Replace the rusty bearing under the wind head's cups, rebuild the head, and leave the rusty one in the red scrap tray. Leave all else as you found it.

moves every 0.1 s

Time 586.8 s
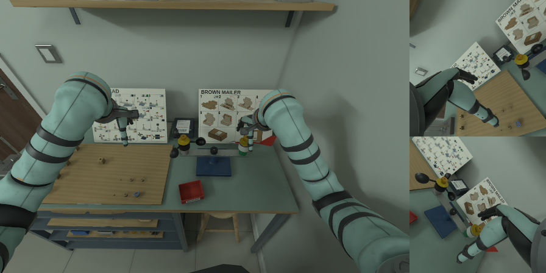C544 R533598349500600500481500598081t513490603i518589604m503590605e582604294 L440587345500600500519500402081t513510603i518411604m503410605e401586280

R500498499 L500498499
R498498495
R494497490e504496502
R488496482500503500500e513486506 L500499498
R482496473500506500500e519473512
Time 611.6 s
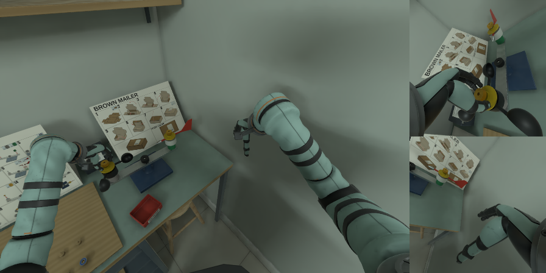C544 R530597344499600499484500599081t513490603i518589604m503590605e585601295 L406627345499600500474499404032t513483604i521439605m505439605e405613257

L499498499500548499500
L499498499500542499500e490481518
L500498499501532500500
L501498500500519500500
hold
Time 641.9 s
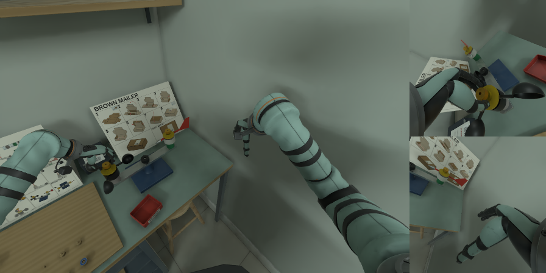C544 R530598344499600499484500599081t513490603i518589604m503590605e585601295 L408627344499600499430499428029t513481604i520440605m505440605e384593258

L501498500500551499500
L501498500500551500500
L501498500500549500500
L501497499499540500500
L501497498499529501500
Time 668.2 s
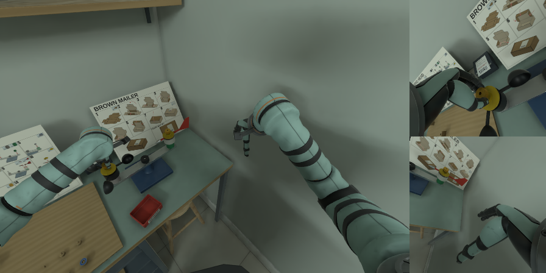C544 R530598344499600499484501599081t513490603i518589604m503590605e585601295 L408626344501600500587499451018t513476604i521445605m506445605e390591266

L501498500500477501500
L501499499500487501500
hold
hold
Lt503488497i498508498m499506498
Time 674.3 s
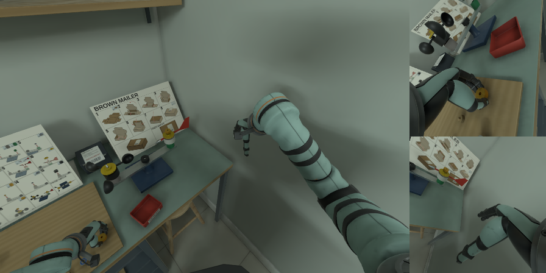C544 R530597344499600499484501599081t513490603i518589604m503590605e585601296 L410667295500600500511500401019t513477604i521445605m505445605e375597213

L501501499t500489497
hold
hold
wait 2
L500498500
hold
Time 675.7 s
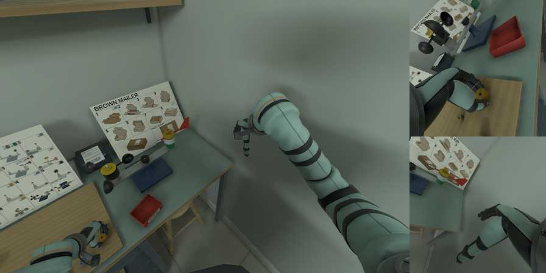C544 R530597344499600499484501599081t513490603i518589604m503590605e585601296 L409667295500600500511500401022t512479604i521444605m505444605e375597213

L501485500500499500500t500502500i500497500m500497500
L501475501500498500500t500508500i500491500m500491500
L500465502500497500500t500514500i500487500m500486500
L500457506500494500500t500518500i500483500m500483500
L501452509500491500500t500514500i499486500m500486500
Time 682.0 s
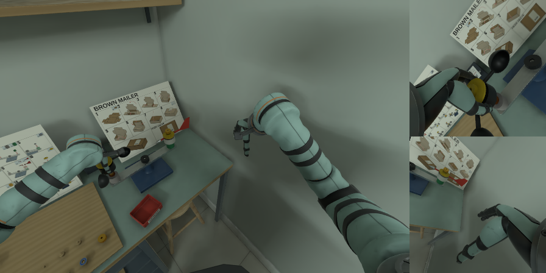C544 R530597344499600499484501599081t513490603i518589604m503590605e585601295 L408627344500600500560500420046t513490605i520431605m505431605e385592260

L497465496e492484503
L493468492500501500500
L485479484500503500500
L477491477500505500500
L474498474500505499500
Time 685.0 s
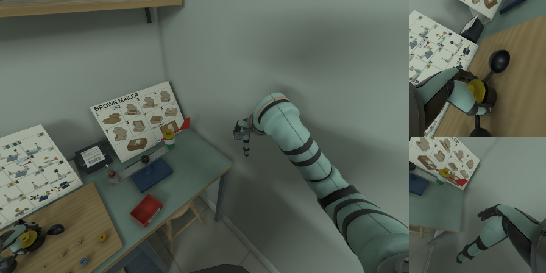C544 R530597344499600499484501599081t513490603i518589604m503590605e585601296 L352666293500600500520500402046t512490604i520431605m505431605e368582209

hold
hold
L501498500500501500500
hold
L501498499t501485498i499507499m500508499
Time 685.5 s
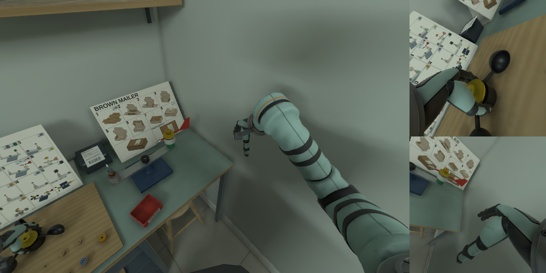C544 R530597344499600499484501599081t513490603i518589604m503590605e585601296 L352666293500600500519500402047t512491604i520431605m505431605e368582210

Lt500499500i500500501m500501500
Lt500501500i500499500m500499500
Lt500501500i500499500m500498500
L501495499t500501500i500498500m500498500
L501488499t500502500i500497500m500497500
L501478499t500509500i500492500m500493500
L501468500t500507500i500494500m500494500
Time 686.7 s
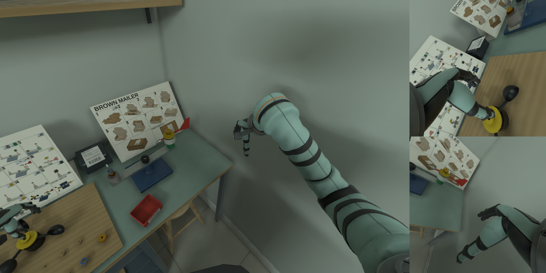C544 R530597344499600499484501599081t513490603i518589604m503590605e585601296 L361643301500600500518500402063t512499604i520424606m505423605e364570211

L534474530
L534474530500502499500
L534474530
L534474530500501500500
L534475530500502500500
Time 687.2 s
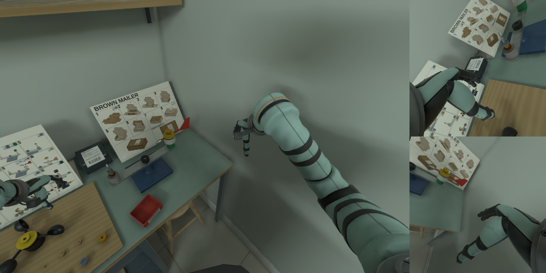C544 R530597344500600499484501599081t513490603i518589604m503590605e585601296 L379629318500600500515500401063t512499604i520424606m505423605e365574224

L534475530
L535476531
L535478531501502500500
L536482532
L534490530
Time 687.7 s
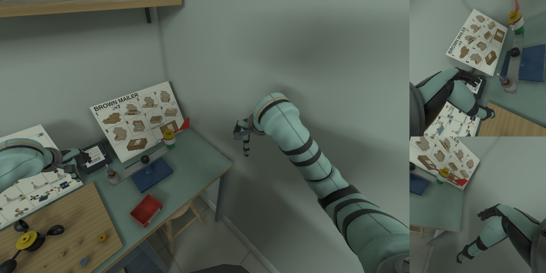C544 R530597344500600499484501599081t513490603i518589604m503590605e585601295 L398618335500600500512500401063t512499604i520424606m505423605e370579244

L530500527500501500500
L522507519
L511511508501501500500
L503509501
L501504498
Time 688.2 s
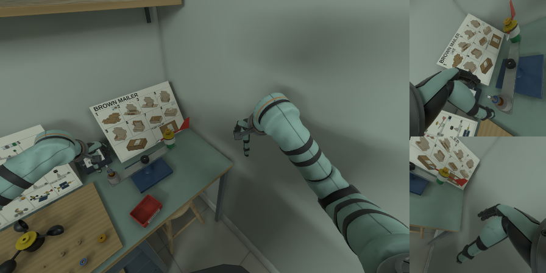C544 R530598344499600499484501599081t513490603i518589604m503590605e585601295 L408622344500600500511500401063t512499604i520424606m505423605e376584254

hold
hold
hold
hold
L501506500t500494500i500504500m500505500
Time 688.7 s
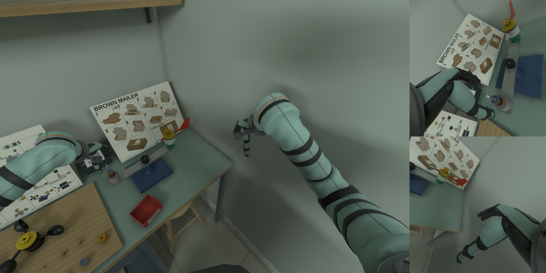C544 R530598344499600499484501599081t513490603i518589604m503590605e585601295 L408623344500600500511500401063t512498604i520424606m505423605e376584254

L501514501t500489500i500510500m500511500
L501522501t500488500i500511500m500512500
L501527500t500489500i500510500m500511500
L501523499t500497500i499501500m500502500
L500515499t501488498i499505499m500506498
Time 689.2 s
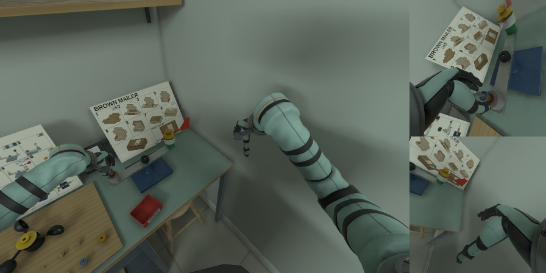C544 R530598344499600499484501599081t513490603i518589604m503590605e585601295 L408635344500600500511500401037t512485605i520435606m505436605e379590253

L500506499t500498500i500503500m500502500
Lt500496499i500505499m500504499
Lt501487497i499509498m500508498
Lt500502500i501500500m500500501
Lt500502501i500500501m500500501
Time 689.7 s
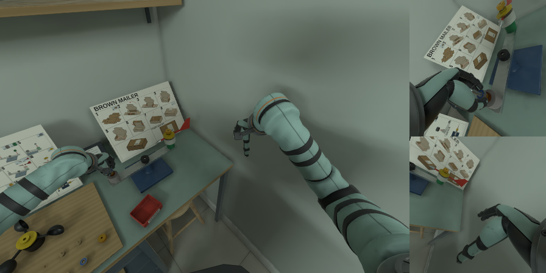C544 R530597344499600499484501599081t513490603i518589604m503590605e585601295 L408636345500600500511500401023t513477603i520442605m505442605e380591253

L501498499t500506501i501502501m500502501
Lt500503501i500504500m500505500
Li500505500m500505500
Li500505500m500505500
Li500505500m500505500
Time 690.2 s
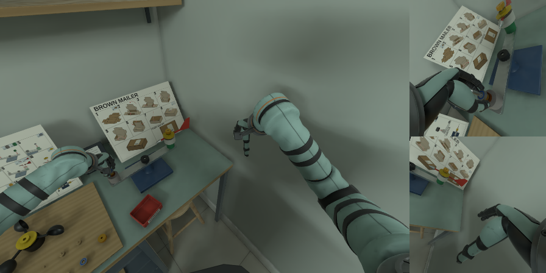C544 R530598344499600499484501599081t513490603i518589604m503590605e585601295 L408636344500600500511500401022t513482605i520447605m505447605e380591253

Li500505500m500499500
Lm500498500
Lt500494499i499502499m500502499
Lt501490498i499503498m500506498
Lt501488498i499505498m500507498
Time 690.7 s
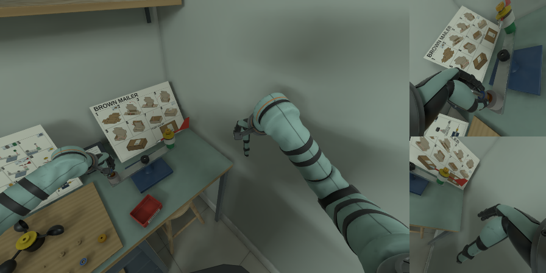C544 R530598344499600499484501599081t513490603i518589604m503590605e585601295 L408636344500600500511500401016t513477604i520449605m505448605e380591253

Lt500493498i499504498m500505498
Lt500495499i499503499m500503499
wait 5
L500499498
hold
hold
L501498498
hold
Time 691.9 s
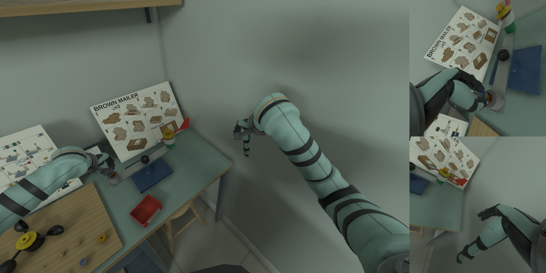C544 R530598344499600499484501599081t513490603i518589604m503590605e585601295 L408636344500600500511500401016t513477604i520449605m505449605e379591253

hold
L500492499t500494499i499505499m500505498
L500484498t500493498
L500473498t500494498
L500466497t500495499i500504499m499504499
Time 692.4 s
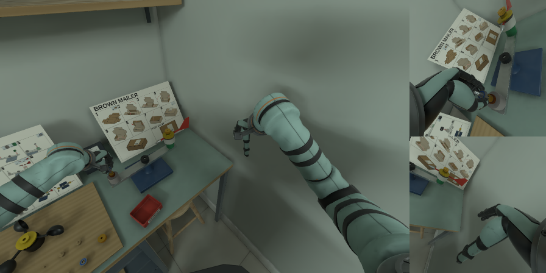C544 R530598344499600499484501599081t513490603i518589604m503590605e585601295 L408632344500600500511500401015t513477604i520449606m506448605e378588253

L497465487t499496499
L493471476
L489489466t500494499m500504498
L487509459t500492499
L487522458t501491498i499504498m500504498
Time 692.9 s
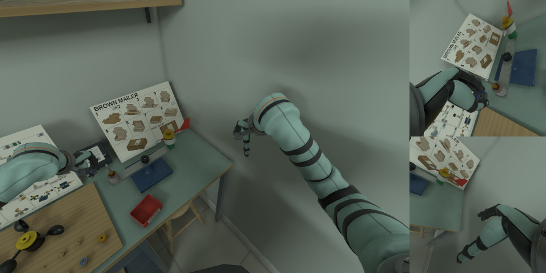C544 R530597344499600499484501599081t513490603i518589604m503590605e585601295 L404622331500600501511501401015t512478604i520450605m505449605e370581242

L487527459
L488529461i499505499m500506498
L489530462t500493498m500505498
L489529462499500500500
L488529461i499504499m500505499
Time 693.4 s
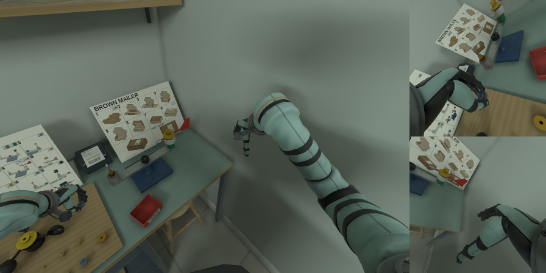C544 R530597344499600499484501599081t513490603i518589604m503590605e585601295 L396638310500600500511500401015t512478604i520451605m505450605e366580221

L488530461m500504499
L489529463
L491529469
L494527477
L497521487
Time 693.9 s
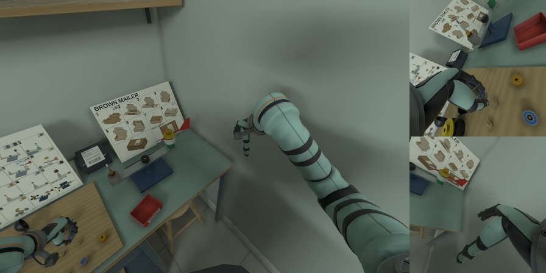C544 R530597344499600499484501599081t513490603i518589604m503590605e585601296 L390655293500600500511500401015t512478604i520451606m505450606e368581206

L499514495
L500507498
hold
L501499499
Lt502492499m500505498
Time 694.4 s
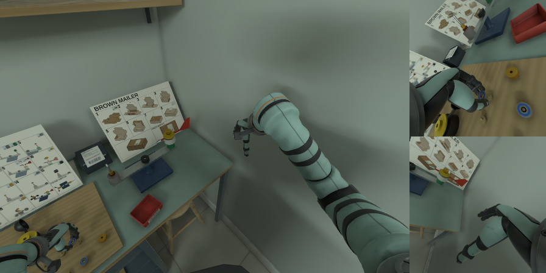C544 R530597344499600499484501599081t513490603i518589604m503590605e585601296 L390659291500600500511500401015t512478604i520451606m505450605e369584205

hold
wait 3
L501498500
hold
hold
hold
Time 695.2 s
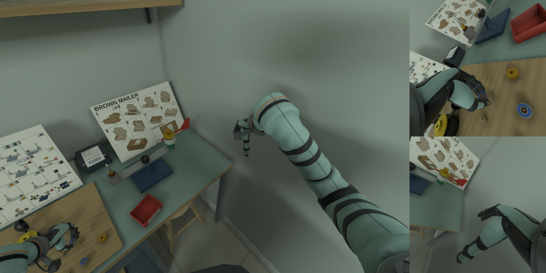C544 R530597344499600499484501599081t513490603i518589604m503590605e585601296 L390659291500600500511500401015t514478605i520451606m506450605e369584205

L500506503t499491498
L499513506
L499514505
L500512502
L501507500
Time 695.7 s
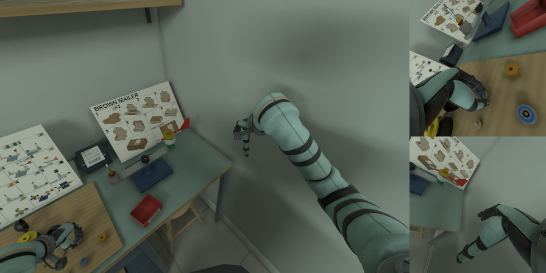C544 R530598344499600499484501599081t513490603i518589604m503590605e585601296 L390665293500600500511500401015t513478605i520451606m506450605e371589207

hold
hold
hold
L501498499500501500500t501494498i500503499m500503498
Lt500498500i500501500m500501500
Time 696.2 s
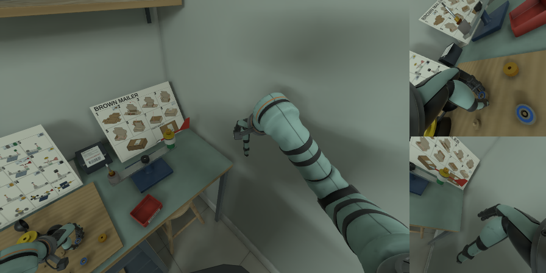C544 R530597344499600499484501599081t513490603i518589604m503590605e585601296 L390666293500600500510500401015t513478605i520451606m506450605e371589207

Lt500501500i500499500m500499500
L500497499t500501500i500498500m500499500
L500492499t500502500i500498500m500498500
L501485500t500502500i500497500m500498500
L503474505t500505500i500493500m500493500
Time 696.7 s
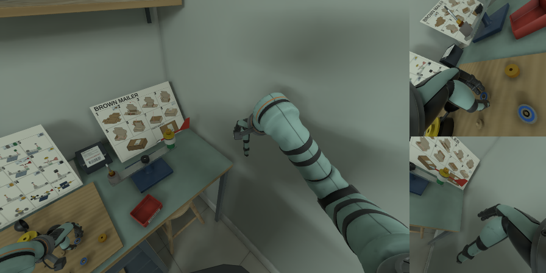C544 R530597344499600499484501599081t513490603i518589604m503590605e585601296 L390663293500600500510500401020t512481605i520448606m506447606e370587207

L505466511t500502500i500493500m500493500
L508463522t500499500
L511463531
L513463535
L513463535
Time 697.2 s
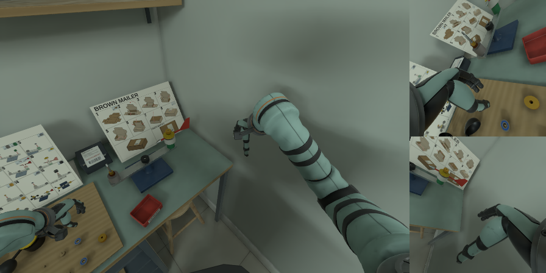C544 R530598344500600499484501599081t513490603i518589604m503590605e585601296 L394644307500600500510500401028t512481605i520441606m506441606e367582218

L513463535
L513463535
L513463535
L514464535
L514467537
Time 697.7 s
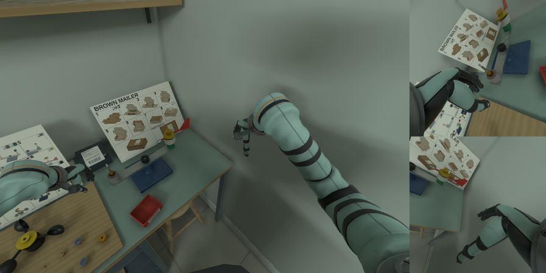C544 R530597344500600499484501599081t513490603i518589604m503590605e585601296 L401627324500600500510500401028t512481605i520441606m506441606e369580237

L514471539
L514485537
L512499532
L508508519
L503511506
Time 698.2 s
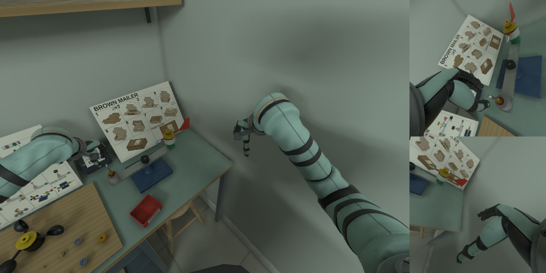C544 R530598344499600499484501599081t513490603i518589604m503590605e585601295 L408620344500600499510499400028t512481605i520441606m506441606e376582255

L500508500
hold
hold
hold
hold
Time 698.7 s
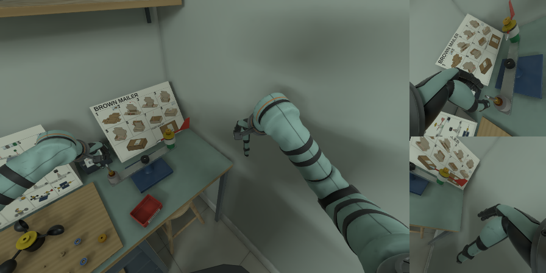C544 R530598344499600499484501599081t513490603i518589604m503590605e585601295 L408622344500600500510500401028t512481605i520441606m506441606e377584255

L501507499t500498500i500501500m500502500
L500516500
L500526500
L500532499
L501526499
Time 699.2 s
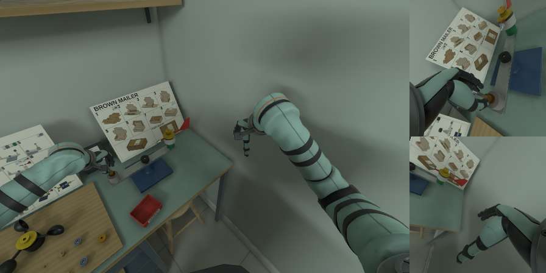C544 R530597344499600499484501599081t513490603i518589604m503590605e585601295 L408633345500600500510500401024t513479605i520442606m506442606e379589254

L501517498
L500508499
L500501499
hold
hold
Lt500496500i500504500m500504500
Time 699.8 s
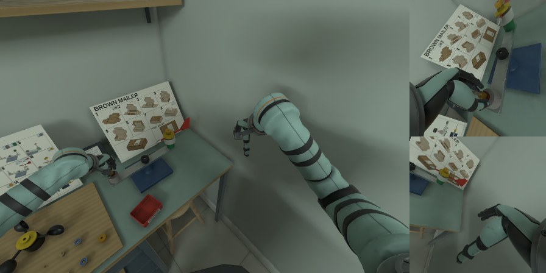C544 R530597344499600499484501599081t513490603i518589604m503590605e585601295 L408639345500600500510500401024t513479605i520442606m506443606e380591253

Lt500494500i500506500m500506500
Li500507500m500506500
Lt500494500i500507500m500506500
Lt500494500i500507500m500506500
Lt500499499i499507499m500501499
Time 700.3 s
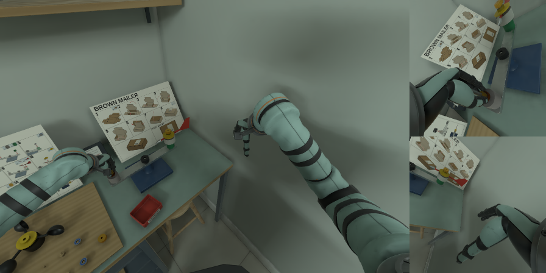C544 R530597344499600499484501599081t513490603i518589604m503590605e585601295 L408638345500600500510500401010t513473605i521452606m506450607e380591253

Li499507499
Lt500492498i499503499m499505498
Lt501487497i499503498m499506498
Lt501491498i499501499m500504499
Lt501491498i499503499m500504499
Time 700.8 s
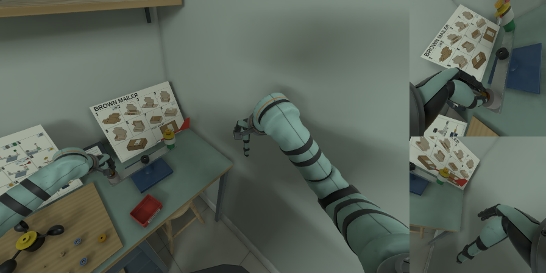C544 R530598344499600499484501599081t513490603i518589604m503590605e585601295 L408638345500600500510500401008t512472605i520453606m505451606e380591253

Lt501491497i499505498m500505498
Lt501490497
hold
hold
L501492499
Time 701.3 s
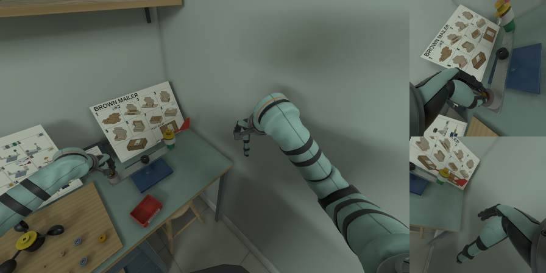C544 R530598344499600499484501599081t513490603i518589604m503590605e585601295 L408638345500600500510500401007t513472605i521453605m506451606e380591253

L501483499
L500471499
L500463497
L497462489
L493470480m499506498
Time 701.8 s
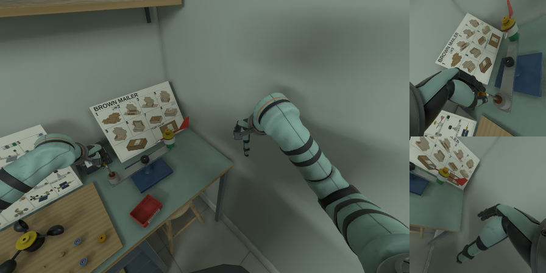C544 R530598344499600499484501599081t513490603i518589604m503590605e585601295 L407622342500600500510500401007t513471605i521453605m506451606e376584253

L490497472500499500500t501490497m499507497
L488524467t501489497
L488538467t500490497m500506497
L489541470t500491498
L490542472
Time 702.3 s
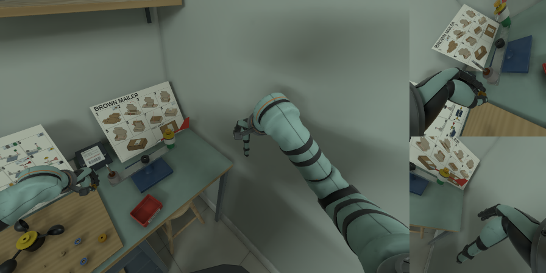C544 R530597344499600499484501599081t513490603i518589604m503590605e585601296 L401635327500600500511500401007t513471605i521453605m505451605e371586237

L490542472
L490542471i499504499m500505498
L491542472
L493539479
L496535487
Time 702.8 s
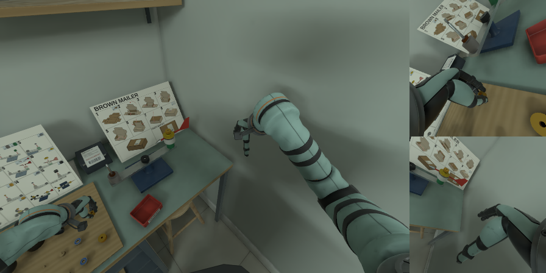C544 R530597344499600499484500599081t513490603i518589604m503590605e585601296 L395661313500600500511500401007t513472605i521453606m505451605e373594224

L499526494
L500516498t499490497
L501507499t499491497
hold
hold
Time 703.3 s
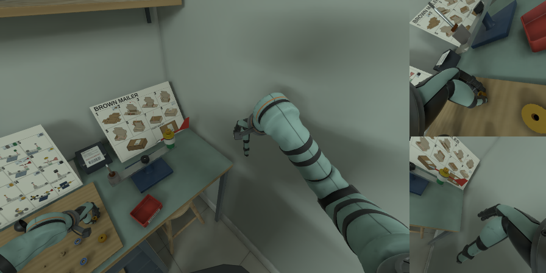C544 R530597344499600499484501599081t513490603i518589604m503590605e585601296 L395668312500600500511500401007t513472605i521453606m505451606e375598223

hold
hold
Lt499495499i499502500m500503499
L500499500500501500500t500499500i500499500m500501500
Lt500501500m500499500
L500498499t500501500i500498500m500498500
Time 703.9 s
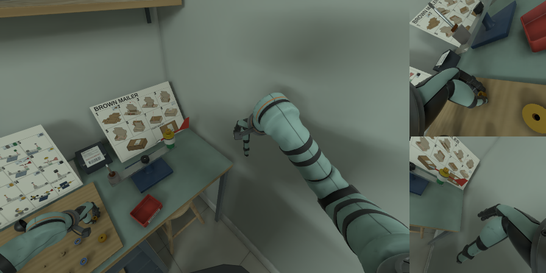C544 R530597344499600499484501599081t513490603i518589604m503590605e585601296 L395668312500600500510500401009t513473605i521452606m505450606e375598223

L501492499t500502500i500498500m500497500
L501484500t500503500i500497500m500497500
L502474502t500507499i500491499m500492499
L504465507t500509499i500488499m500491499
L506459515i499491500
